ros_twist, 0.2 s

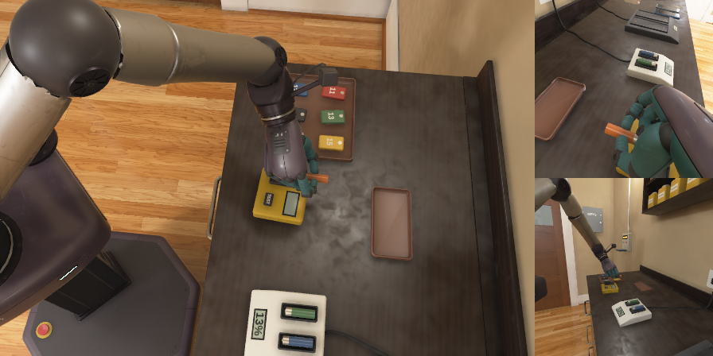R 265 511 70, 34 32 -88, 69 -73 0, 3, tips 17 33 107, 19 57 109, 6 44 64, -10 42 58, -22 42 53. Camera 493 221 849, -33 26 -91, 63 78 -1

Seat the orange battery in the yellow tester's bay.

twist: {linear: {x: -0.113, y: -0.065, z: -0.054}, angular: {x: 0.00, y: -0.01, z: -0.03}}
gripper: {position: 0.000}
thumb: {thumb_x: 0.000, thumb_y: 0.000, thumb_z: 0.000}
index: {index_x: 0.000, index_y: 0.000, index_z: 0.000}
middle: {middle_x: 0.000, middle_y: 0.000, middle_z: 0.000}
ring: {ring_x: 0.000, ring_y: 0.000, ring_z: 0.000}
little: {little_x: 0.000, little_y: 0.000, little_z: 0.000}
